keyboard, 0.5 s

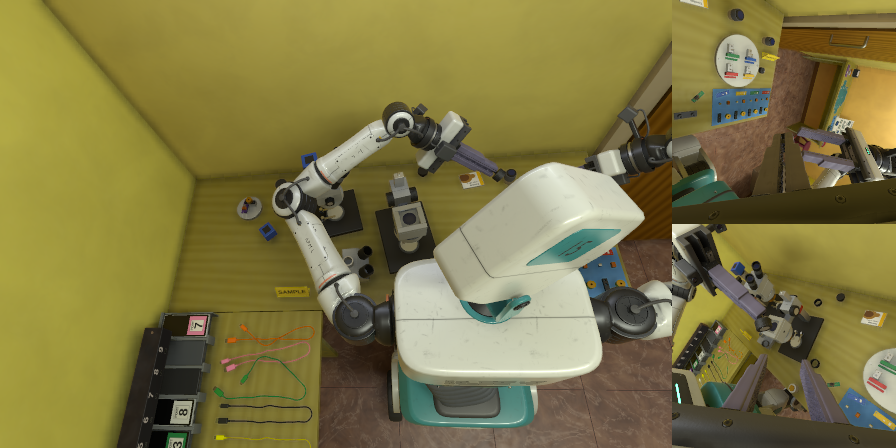R 342 818 482, -71 68 15, 68 61 41, 49. L 236 804 531, 80 58 -17, 60 -73 32, 4. Base. Camera 1240, -14 88 45, 99 16 0

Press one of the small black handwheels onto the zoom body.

R> a37 r35 w8 i17 q12 j6 L> d3 r14 s10 k2 l2 x4
